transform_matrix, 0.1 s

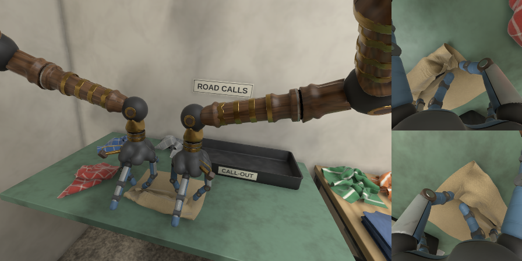R 495 -55 28, 0 0 -100, -1 100 0, 23, tips 0 -21 179, 145 0 158, 0 21 179, -146 0 158. L 494 140 29, 0 0 -100, 0 100 0, 24, tips 0 22 179, 146 0 158, 0 -22 179, -146 0 157. Base. Camera -42 -196 485, 90 22 -36, 26 -96 6
right matrix: -1.000 -0.005 -0.004 0.495 -0.005 1.000 0.004 -0.055 0.004 0.004 -1.000 0.028; gripper: 0.023; thumb: 0.000 -0.021 0.179; index: 0.145 0.000 0.158; middle: 0.000 0.021 0.179; ring: -0.146 0.000 0.158
left matrix: -1.000 0.003 0.003 0.494 0.003 1.000 0.003 0.140 -0.003 0.003 -1.000 0.029; gripper: 0.024; thumb: 0.000 0.022 0.179; index: 0.146 0.000 0.158; middle: 0.000 -0.022 0.179; ring: -0.146 0.000 0.157
base: 0.000 0.000 0.000

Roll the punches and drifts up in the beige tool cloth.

right matrix: -1.000 -0.005 -0.003 0.504 -0.005 1.000 0.005 -0.065 0.003 0.005 -1.000 0.040; gripper: 0.036; thumb: 0.000 -0.028 0.179; index: 0.146 0.000 0.157; middle: 0.000 0.028 0.179
left matrix: -1.000 0.002 0.004 0.503 0.002 1.000 0.003 0.149 -0.004 0.003 -1.000 0.041; gripper: 0.036; thumb: 0.000 0.027 0.179; middle: 0.000 -0.028 0.179
